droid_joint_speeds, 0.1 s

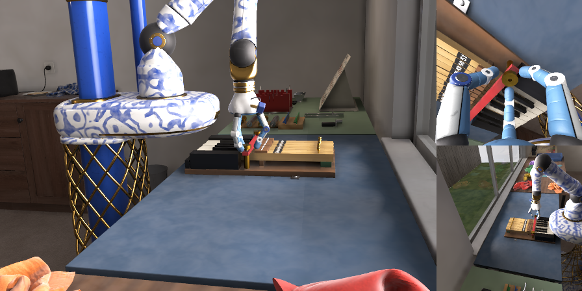R joints -20 43 -46 137 74 31 84, 345 -115 850, 0 0 -100, -99 -13 0, 39, tips 0 -28 146, 24 14 146, -24 14 146. Torso joints 585. Base. Camera 565 -1319 1137, -24 94 -23, 97 23 -5

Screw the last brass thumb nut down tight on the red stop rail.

[0.19, -0.11, 0.22, 0.00, -0.18, -0.17, -2.01, 0.72, 0.000, 0.000, 0.000, 0.000, 0.000, 0.000, 0.000, 0.000, 0.000, 0.000, 0.000, 0.000, 0.00]
